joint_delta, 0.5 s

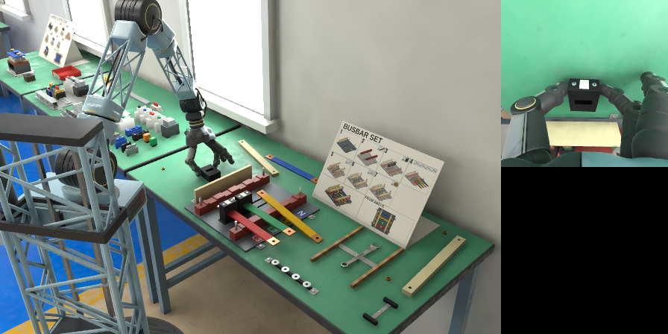R joints 12 38 0 114 -21 35 44, 601 -174 30, -14 -18 -97, 78 -63 0, 52, tips 0 -40 176, 30 104 172, 0 36 178, -30 105 171. Torso joints 481. Base. Camera -1123 -823 1066, 84 23 -49, 24 -97 -4

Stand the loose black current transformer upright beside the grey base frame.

R633459588539573442379485t500506499i500497502m500492499r500497502 B500500500
